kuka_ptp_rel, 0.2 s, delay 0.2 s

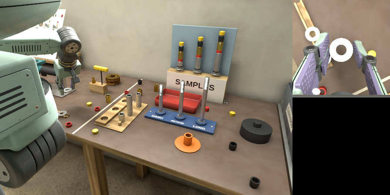R joints -94 110 85 122 101 86 85, 621 320 874, 21 46 -86, 91 -42 -1, 38. Torso joints 572. Base. Camera 66 -329 1236, 79 39 -47, 44 -90 -1

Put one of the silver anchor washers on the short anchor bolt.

PTP_REL {A1 4.52, A2 -0.91, A3 -2.21, A4 1.60, A5 -0.06, A6 1.07, A7 2.01}
GRIP(0.0)
SET_torso({t1 1.3})
